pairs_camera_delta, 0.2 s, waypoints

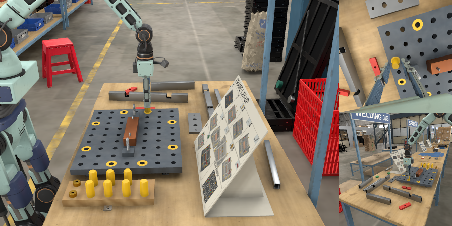R -91 -50 1573, 2 91 42, 1 42 -91, 37. Base. Camera 1523, -2 -91 -42

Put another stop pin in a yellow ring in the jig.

position x=-2 y=-25 z=-18 rotation rx=+0.0 ry=+0.1 rz=-0.1 | base forward=+0 left=+0 turn_left=+0.0
